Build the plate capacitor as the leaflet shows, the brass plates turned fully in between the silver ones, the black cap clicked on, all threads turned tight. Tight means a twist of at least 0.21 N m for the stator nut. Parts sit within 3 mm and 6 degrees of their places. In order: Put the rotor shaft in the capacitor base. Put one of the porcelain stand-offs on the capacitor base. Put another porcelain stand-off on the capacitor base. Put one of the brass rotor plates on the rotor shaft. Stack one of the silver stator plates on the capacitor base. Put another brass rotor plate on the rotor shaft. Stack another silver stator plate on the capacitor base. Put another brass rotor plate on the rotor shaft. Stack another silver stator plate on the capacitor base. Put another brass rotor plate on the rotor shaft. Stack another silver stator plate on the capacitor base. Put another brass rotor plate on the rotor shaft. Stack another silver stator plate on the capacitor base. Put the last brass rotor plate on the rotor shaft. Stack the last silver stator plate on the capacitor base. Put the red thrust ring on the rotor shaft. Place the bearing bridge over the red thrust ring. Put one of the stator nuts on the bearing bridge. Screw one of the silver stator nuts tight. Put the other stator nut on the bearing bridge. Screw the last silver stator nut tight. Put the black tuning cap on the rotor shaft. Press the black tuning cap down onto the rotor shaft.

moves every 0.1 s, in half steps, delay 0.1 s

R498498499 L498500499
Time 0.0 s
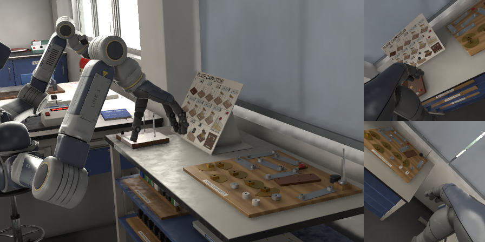C514 R478590571500600500587500549096t515488623i521606624m504606625r487607622l472604602e429602523 L422588745500600500413500451096t515512623i521394624m504394625r487393622l472396602e357600747

Lm500502500
Li498500500m500519499r500511501l500502501
L496498500i496500500m500544485r500542494l502524507
Li495500500m501555462r502563467l506554496
Lm502541456r503550448l507561468
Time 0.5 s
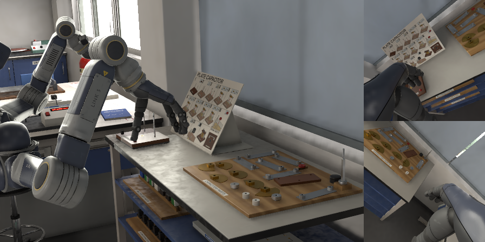C514 R478590571500600500587500549096t515488623i521606624m504606625r487607622l472604602e429602523 L422588745500600500413500451086t515512623i518395624m504428617r487423620l473411608e357600747

Li498500500m502517469r502523457l505538455
Lm501504488l501511465
Lm500501494l500500486
Lt500499500i500501500m500500496r500499495l500499494
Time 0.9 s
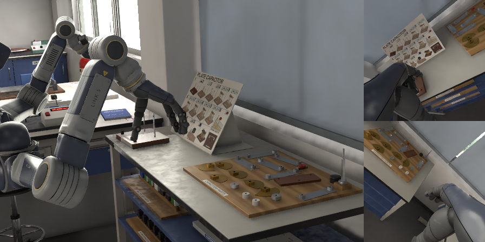C514 R478590571500600500587500549096t515488623i521606624m504606625r487607622l472604602e429602523 L422588745500600500413500451072t515512623i515395624m506456579r490461571l478462564e357600747

R506504496500506500500e492500494 Lt500491501i500509501
R524514491500514500500e484490491 Lt500487501i500511501
R536536483499520497500e466496479 Lt500486499i500515495
R539562475499524497500e465514476 Lt500488493i500514489
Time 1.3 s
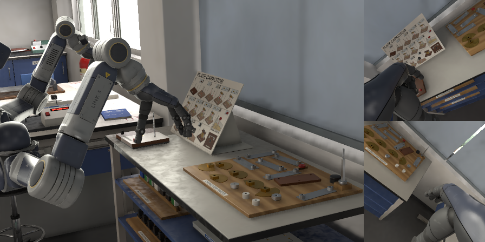C514 R482592570500600500590500543096t515488623i521606624m504606625r487607622l472604602e427601522 L422588745500600500413500451056t515502624i516405625m506456575r490460566l478461560e357600747

R533582473500522500500e476538481 L498500499t500487486i500514483
R527588477502518501500e481554483 Lt501489485i501511488
R519580480501514498500 Lt501488489i501510494
R512566483499510497500 Lt501488495i501510499
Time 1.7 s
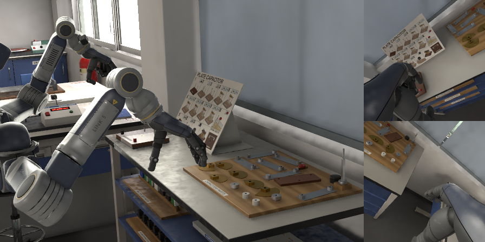C514 R489610565499600500596501529096t515488623i521606624m504606625r487607622l472604602e420607518 L422588745500600500413500451030t516485610i516424608m506456575r490460566l478461560e357600747

R505542489501506498500e498544499 Li501505500
R499516497 Lt501492499i501505500
Lt500502499i501503499m500500499l501500499
Lt500495497i501511495m500500497r500500497l501500498
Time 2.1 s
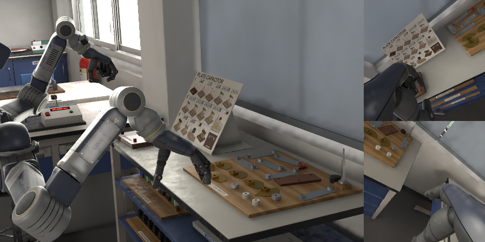C514 R491618563500600500597500525096t515488623i521606624m504606625r487607622l472604602e419616517 L422588745500600500413500451014t517474607i517432608m506456575r490460566l478461560e357600747

R498498499 Lt500499500i500502500m500500499r501500500l501500500
Lm500500501r500500501
R498498499 Lt500499500i500500501m500500501r500500501
R496496498 L496498500t500499501i499498501m500500501
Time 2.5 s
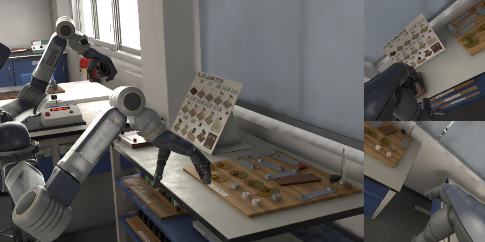C514 R491618563500600500597500525096t515488623i521606624m504606625r487607622l472604602e419616517 L422588745500600500413500451011t517472606i518436607m506456574r490460566l479461560e357600747

hold
Li500498501
L496498498
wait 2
R497492501e504490502 L497492501e500494500
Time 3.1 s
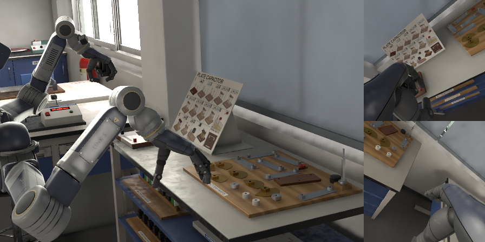C514 R490618562500600500597500525096t515488623i521606624m504606625r487607622l472604602e419616517 L422588745500600500413500451011t517471607i518434608m506456574r490460566l479461560e357600747

R497480501e504478502 L497480501e500480500
R498466499e504466502 L496468498e500468500
R496456498e504458502 L496458498e503460499
R496450500e506454502 L497450501e503454497
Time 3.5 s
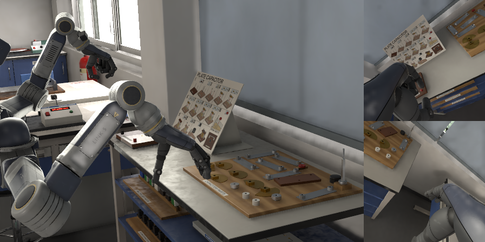C514 R491613562500600500597500525096t515488623i521606624m504606625r487607622l472604602e419612517 L422584745500600500413500451011t517471607i518434608m506456574r490460566l479461560e356596747

R497454501e506458502 L497454501e503456499
R497460501e504460502 L498460499e500462500
R498460499e502460501 L498462499e500462500
R498462499e502462501 L496464500e500464500
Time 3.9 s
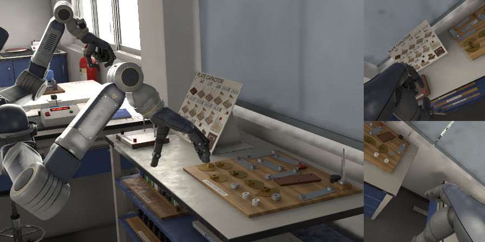C514 R490604563500600500597500525096t515488623i521606624m504606625r487607622l472604602e420603517 L422574745500600500413500451011t517471607i518434608m506456574r490460566l479461560e357586746

R497464501e504464502 L496464500e502466501
R497460501e504458502 L497458501e502462501
R496456498e502456501 L498456499e500458500
R496458498e502458501 L496460498e500460500
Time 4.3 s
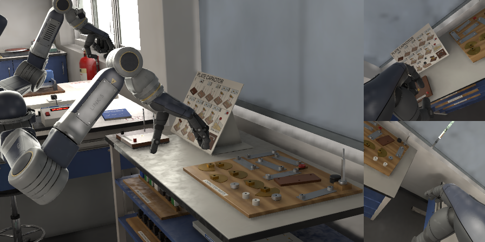C514 R491595563500600500597500525096t515488623i521606624m504606625r487607622l472604602e420594517 L422565745500600500413500451011t517471607i518434608m506456574r490460566l479461560e357577746

R496460500e502460501 L496462500e500464500
R497462501e504462502 L497462501e502464501
R498458499e504458502 L497458501e502460501
R498456499e502454501 L498458499e500458500
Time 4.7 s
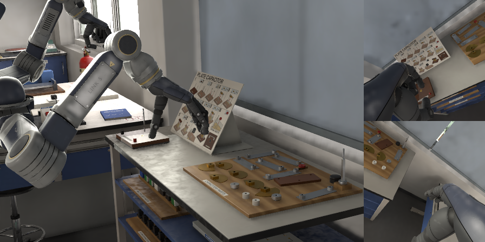C514 R490586562500600500597500525096t515488623i521606624m504606625r487607622l472604602e419585517 L422557745500600500413500451011t517471607i518434608m506456574r490460566l479461560e357569746

R497462501e502460501 L496462498e500462500
R496472500e500470500 L496472500e499472502
R496484500e500482500 L497486501e499486502
R498494499 L497496501
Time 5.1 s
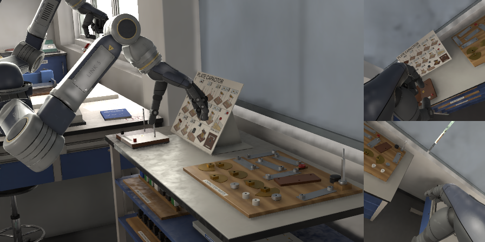C514 R490578563500600500597500525096t515488623i521606624m504606625r487607622l472604602e419577517 L422549745500600500413500451011t517471607i518434608m506456574r490460566l479461560e357561747

hold
hold
hold
hold
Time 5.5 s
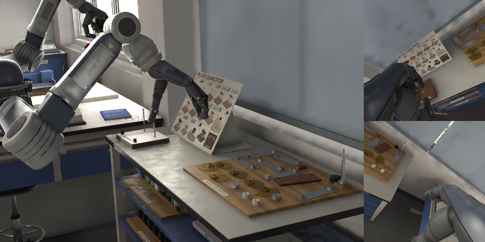C514 R491578563500600500597500525096t515488623i521606624m504606625r487607622l472604602e419576517 L422549745500600500413500451011t517471607i518434608m506456574r490460566l479461560e356560747

B502499498
B509498492
B517496484
B526494476
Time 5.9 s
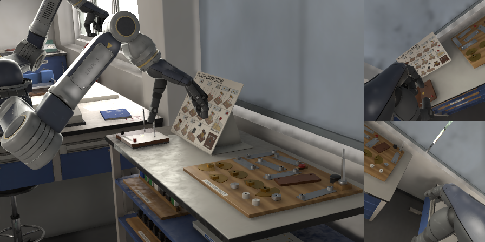C514 R491577561501600500597499523096t515488623i521606624m504606625r487607622l472604602e420576516 L425548744501600500412501452011t517471607i518434608m506456574r490460566l479461560e359560747

R506504501499500502500 B534492470
B541490464
B545488458
B550486454
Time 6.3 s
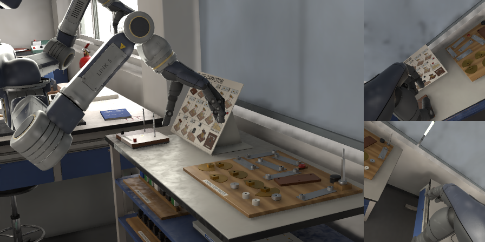C514 R501578551500600500599500514096t515488623i521606624m504606625r487607622l472604602e424576514 L454549740500600500408500461011t517471607i518434608m506456574r490460566l479461560e384560749

R497498497 B553485451
B555485449
B555485449
B554485450
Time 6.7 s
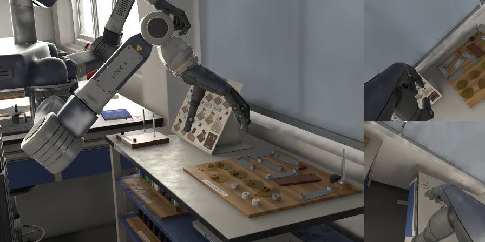C514 R513578533500600500600500498096t515488623i521606624m504606625r487607622l472604602e431576508 L495548727500600500403500476011t517471607i518434608m506456574r490460566l479461560e426560746

B552486452
B549487455
B544489460
B538490465
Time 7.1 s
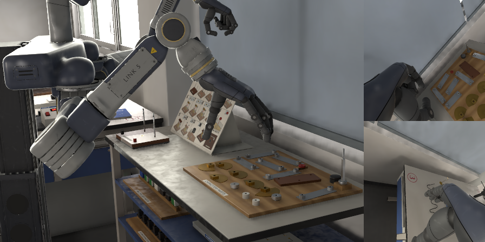C514 R521578514500600500599500484096t515488623i521606624m504606625r487607622l472604602e436576502 L531548709500600500401500490011t517471607i518434608m506456574r490460566l479461560e467560738

B531492471
B523494479
B514497487
B506499494
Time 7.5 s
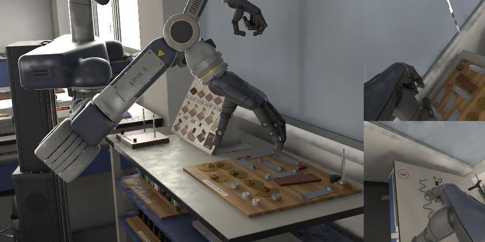C514 R525578503500600500597500476096t515488623i521606624m504606625r487607622l472604602e439576497 L550548697500600500400500498011t517471607i518434608m506456574r490460566l479461560e491560730

hold
hold
hold
hold
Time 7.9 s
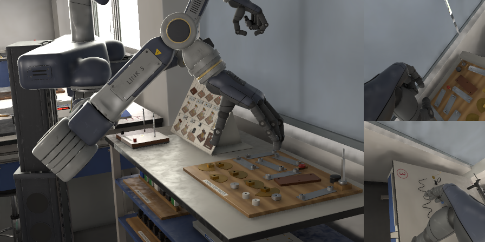C514 R523578503500600500597500476096t515488623i521606624m504606625r487607622l472604602e439576497 L550548697500600500400500498011t517471607i518434608m506456574r490460566l479461560e493560729

hold
hold
hold
hold
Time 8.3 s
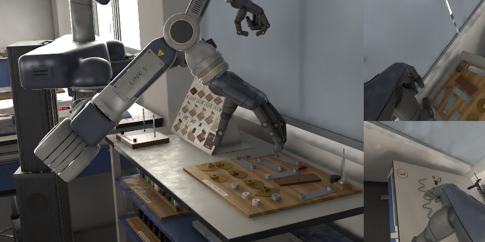C514 R524578503500600500597500476096t515488623i521606624m504606625r487607622l472604602e440576497 L551548696500600500400500498011t517471607i518434608m506456574r490460566l479461560e494560729

L520512489496494498500e501494498
L549528473494490499500e505496493
L569542462489486500500e512496488
L579550458487482499500e522508479
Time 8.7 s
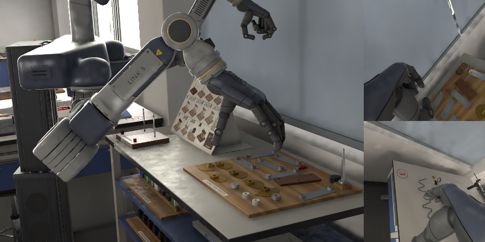C514 R524578503500600500597500476096t515488623i521606624m504606625r487607622l472604602e440576497 L558552692500600497400500493011t517471607i518434608m506456574r490460566l479461560e494560728

L579556458488482497500e533522469
L577562459488482497500e534532467
L572568459488482497500
L569572460489484495500
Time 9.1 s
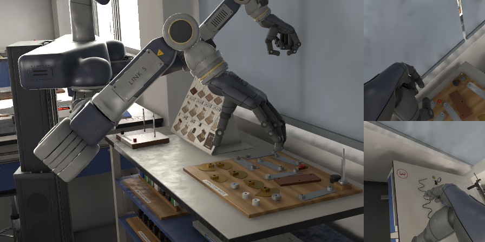C514 R524578503500600500597500476096t515488623i521606624m504606625r487607622l472604602e440576497 L576565682502599488402499480011t517471607i518434608m506456574r490460566l479461560e500563722

L566578463489486495500
L563582466491486496500
L558586471491486496500
L554590471492486494500
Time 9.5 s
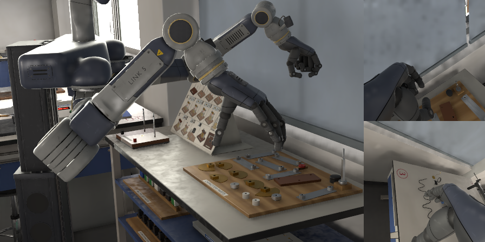C514 R524578503500600500597500476096t515488623i521606624m504606625r487607622l472604602e440576497 L590582674505598481405499470011t517471607i518434608m506456574r490460566l479461560e506572715

L549594473493488495500
L546594474493488497500
L546596474493488497500
L545598476493488495500
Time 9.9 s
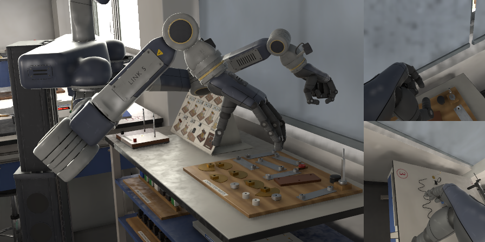C514 R524578503500600500597500476096t515488623i521606624m504606625r487607622l472604602e440576497 L602603667509597476408499461011t517471607i518434608m506456574r490460566l479461560e509583708

L543598477493488495500
L539596480493490495500e508532462
L528586486495494496500e504526471
L513568495499496497500
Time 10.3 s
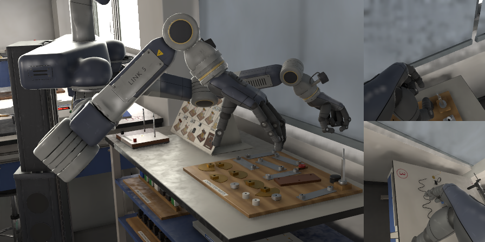C514 R524578503500600500597500476096t515488623i521606624m504606625r487607622l472604602e440576497 L612624662513595473411499454011t517471607i518434608m506456574r490460566l479461560e511591699

L504536500
L499512502
hold
hold
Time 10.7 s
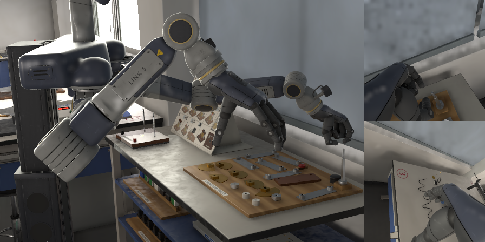C514 R524578503500600500597500476096t515488623i521606624m504606625r487607622l472604602e440576497 L613631661515595473411500454011t517471607i518434608m506456574r490460566l479461560e511594696

L502514490
L507532479
L505546483
L501552494
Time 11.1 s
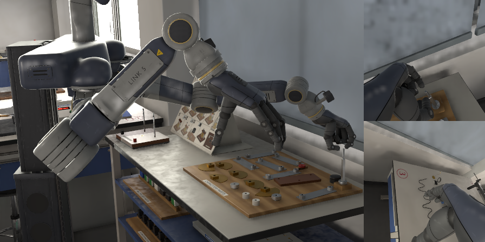C514 R524578503500600500597500476096t515488623i521606624m504606625r487607622l472604602e440576497 L614636658514595473411500454011t517471607i518434608m506456574r490460566l479461560e511595694

L499554502
L497554503
L497550503
L497544503
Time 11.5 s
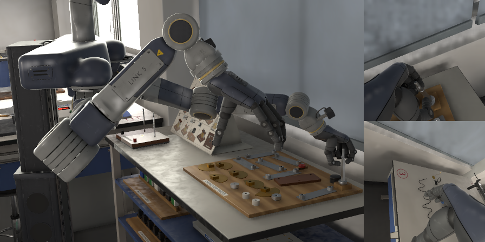C514 R524578503500600500597500476096t515488623i521606624m504606625r487607622l472604602e440576497 L615648658514595473411500454011t517471607i518434608m506456574r490460566l479461560e510599691

L497524501
hold
hold
L497498503
hold
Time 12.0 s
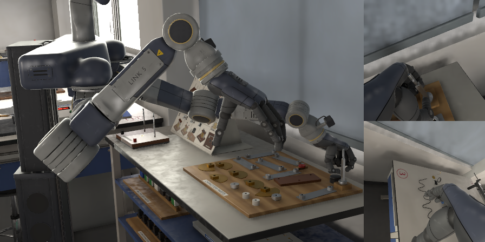C514 R524578503500600500597500476096t515488623i521606624m504606625r487607622l472604602e440576497 L615653657515595473411500453011t517471607i518434608m506456574r490460566l479461560e510602689

hold
Lt500495500i500505500
hold
Li500505500
Li501506500
hold
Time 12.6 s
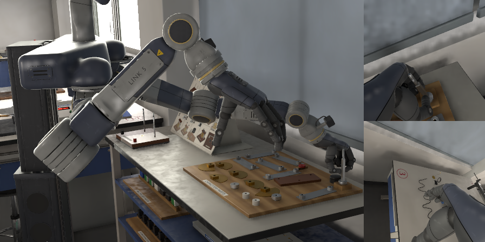C514 R524578503500600500597500476096t515488623i521606624m504606625r487607622l472604602e440576497 L615653658515595473411500453004t517467607i518439608m506456574r490460566l479461560e510602689

Lt501499499i501506499
Lt500497499i500506499
Li500505500
Lt500500499i500501499
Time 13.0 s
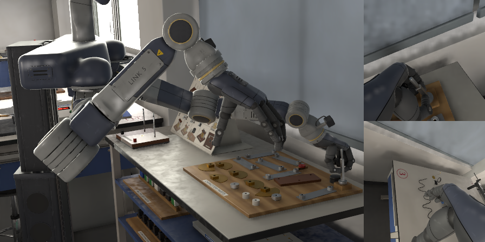C514 R524578503500600500597500476096t515488623i521606624m504606625r487607622l472604602e440576497 L615653658515595473411500453000t517466607i519445608m506456574r490460566l479461560e510602689

Lt501498498i501504497m500500498r500500498l500500498
Lt501495496i501506495m500500497r500500497l500500497
Lt501494497m500500497r500500497
Lt500493497i501507496m500500497r500500497l501500497
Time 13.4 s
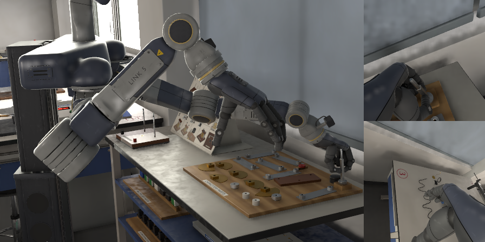C514 R524578503500600500597500476096t515488623i521606624m504606625r487607622l472604602e440576497 L615653658515595473411500453000t518465606i519445608m506456572r490460564l479461558e510602689

Lm500500497r500500497
Lm500500497r500500497l501499498
Lm500500497r500500497l500500498
hold
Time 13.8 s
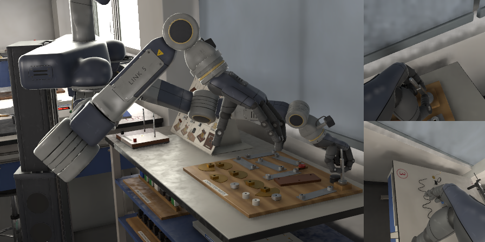C514 R524578503500600500597500476096t515488623i521606624m504606625r487607622l472604602e440576497 L615653658515595473412500453000t517465606i519445608m506456569r490460561l479461555e510602689

L496482500m500500497r500499497l500500498
L496452500
L497420503i502508496m500500497e509468515
L497400503m500499498r499499499l500499499e513454514
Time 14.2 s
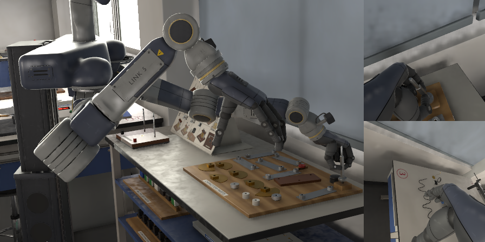C514 R524578503500600500597500476096t515488623i521606624m504606625r487607622l472604602e440576497 L615648657515595473411500453000t517465606i519445608m507456565r491459558l479461553e510600690

L498400504
L497414501
L497444503t501494497m500499499r500499499l500499499
L497474503
